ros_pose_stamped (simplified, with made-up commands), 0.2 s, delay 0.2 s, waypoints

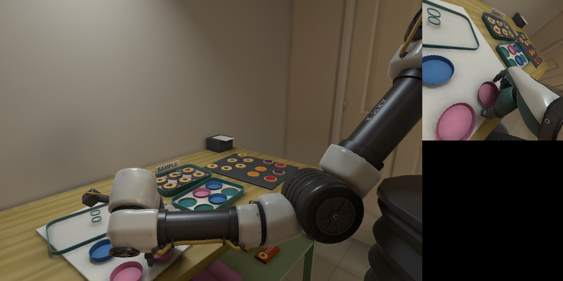R 521 -274 31, 0 0 -100, -15 -99 0, 51, tips 15 1 124, 15 92 125, 6 43 74, -10 40 66, -21 39 59. Base. Camera 384 191 411, 1 -97 -26, -100 0 -3
pose: {position: {x: 0.5213, y: -0.2737, z: 0.0306}, orientation: {x: -0.997, y: 0.077, z: 0.000, w: 0.000}}
gripper: {position: 0.0515}
thumb: {thumb_x: 0.0148, thumb_y: 0.0012, thumb_z: 0.1243}
index: {index_x: 0.0146, index_y: 0.0920, index_z: 0.1255}
middle: {middle_x: 0.0060, middle_y: 0.0434, middle_z: 0.0739}
ring: {ring_x: -0.0099, ring_y: 0.0401, ring_z: 0.0660}
little: {little_x: -0.0210, little_y: 0.0390, little_z: 0.0592}
base: {forward: 0.0000, left: 0.0000, turn_left: 0.000}

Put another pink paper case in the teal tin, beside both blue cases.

pose: {position: {x: 0.5210, y: -0.2739, z: 0.0267}, orientation: {x: -0.997, y: 0.073, z: 0.003, w: -0.002}}
thumb: {thumb_x: 0.0148, thumb_y: 0.0009, thumb_z: 0.1242}
index: {index_x: 0.0147, index_y: 0.0922, index_z: 0.1254}
middle: {middle_x: 0.0060, middle_y: 0.0434, middle_z: 0.0740}
ring: {ring_x: -0.0100, ring_y: 0.0411, ring_z: 0.0650}
little: {little_x: -0.0215, little_y: 0.0399, little_z: 0.0579}
base: {forward: -0.0004, left: 0.0003, turn_left: 0.000}
